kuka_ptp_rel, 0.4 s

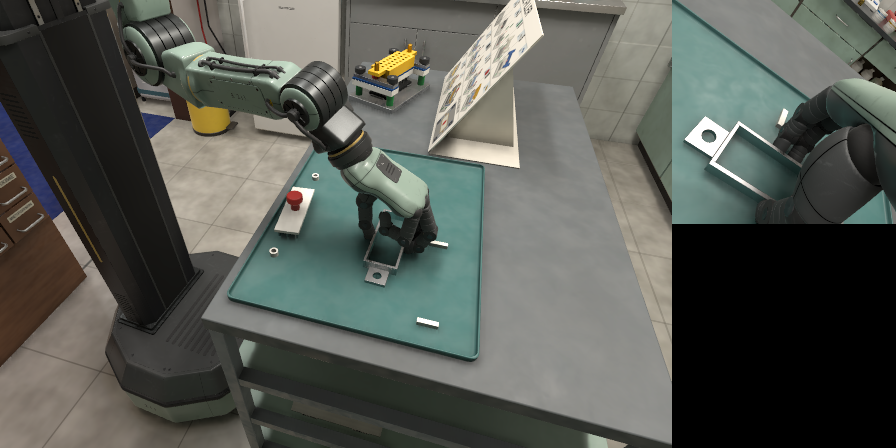R joints 18 10 90 12 -64 -21, 630 -117 903, 0 0 -100, 100 2 0, 49, tips 20 21 149, 31 89 150, 8 89 150, -13 49 77. Torso joints 794. Camera 704 -603 1370, -24 69 -68, 94 34 1

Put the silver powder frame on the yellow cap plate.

PTP_REL {A1 -2.51, A2 -1.41, A3 6.09, A4 -2.41, A5 -3.96, A6 4.39}
GRIP(34.0)
SET_thumb({thumb_x 0.0, thumb_y 2.0, thumb_z 0.0})
SET_index({index_x -0.2, index_y -2.8, index_z -1.1})
SET_middle({middle_x -0.7, middle_y -2.1, middle_z -1.0})
SET_ring({ring_x 0.0, ring_y 0.1, ring_z -4.1})
